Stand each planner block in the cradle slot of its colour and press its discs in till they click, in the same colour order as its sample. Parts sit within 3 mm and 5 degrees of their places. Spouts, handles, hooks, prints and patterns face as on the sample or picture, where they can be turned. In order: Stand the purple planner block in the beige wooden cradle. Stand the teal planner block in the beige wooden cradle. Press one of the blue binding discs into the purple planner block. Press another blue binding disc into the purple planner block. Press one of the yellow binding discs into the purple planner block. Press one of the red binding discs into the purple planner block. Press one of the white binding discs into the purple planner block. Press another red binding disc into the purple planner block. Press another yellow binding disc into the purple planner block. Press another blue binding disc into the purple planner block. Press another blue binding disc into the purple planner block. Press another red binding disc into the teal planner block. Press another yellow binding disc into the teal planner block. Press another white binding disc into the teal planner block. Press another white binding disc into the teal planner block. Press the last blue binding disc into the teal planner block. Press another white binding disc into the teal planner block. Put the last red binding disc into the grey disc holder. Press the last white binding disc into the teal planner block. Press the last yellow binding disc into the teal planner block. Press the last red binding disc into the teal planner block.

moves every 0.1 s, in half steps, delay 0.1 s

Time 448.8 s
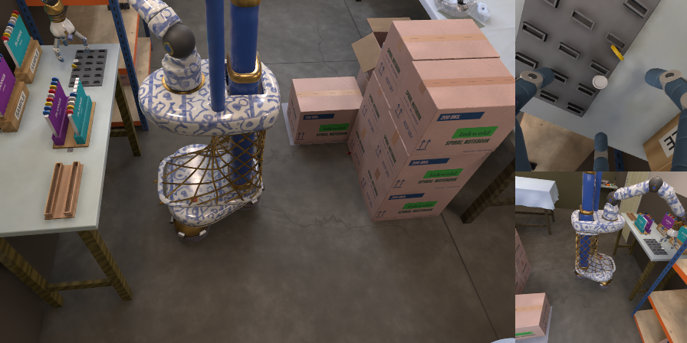C554 R319777601500600500401500487105t500437646i551530647m449529646e386673581

Rt500508500i490494500m511494500
Rt500508500i490494497m511494496
Rt500508500i490494493m510494492
Rt500508500i490494490m510494488
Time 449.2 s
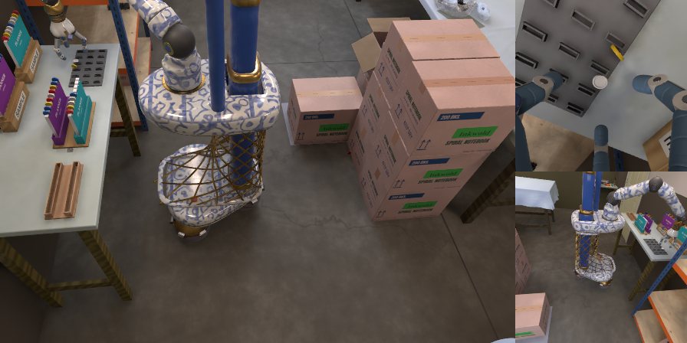C554 R319777601500600500401500487078t500447646i539522645m463522644e386673581

Rt500509500i489493489m510494490
Rt500511494i490494493m510494494
Rt500512490i491495496m504498497
Rt500512487i498499498m503498499
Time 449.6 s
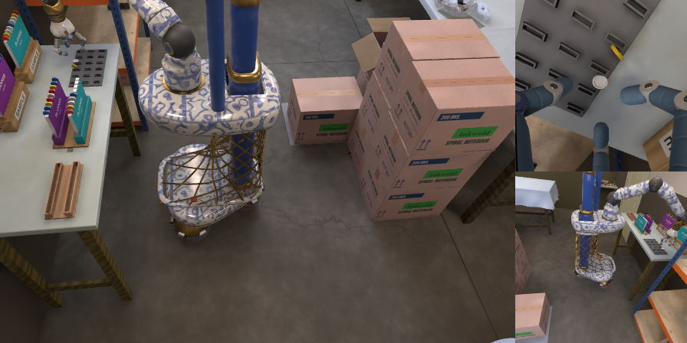C554 R319777601500600500401500487050t500459643i526515634m475514633e386673581

Rt500511491i497498499m503498499
Rt500509496m503498500
Ri499500500m501500500
Rt500500502i493496497m507496497
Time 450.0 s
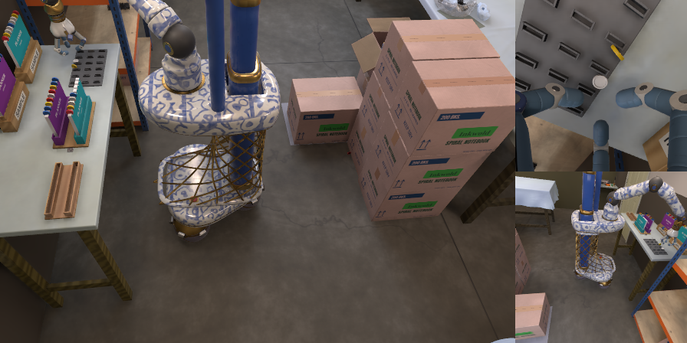C554 R319777601500600500401500487036t500473633i522512632m478513632e386673581

Rt500494501i499500500m501500500
Rt500500499
Rt500504499
Rm498501501
